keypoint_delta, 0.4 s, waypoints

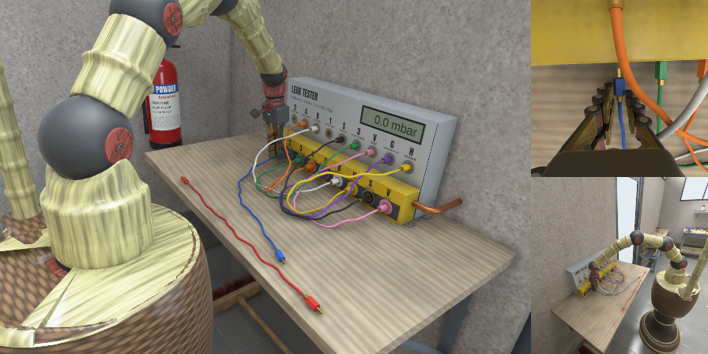R 61 478 1190, 10 99 6, 57 0 -82, 16. Base. Camera 527, 2 43 90, 100 -4 0

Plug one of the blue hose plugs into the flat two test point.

R510499505509500487491500514 B500500500
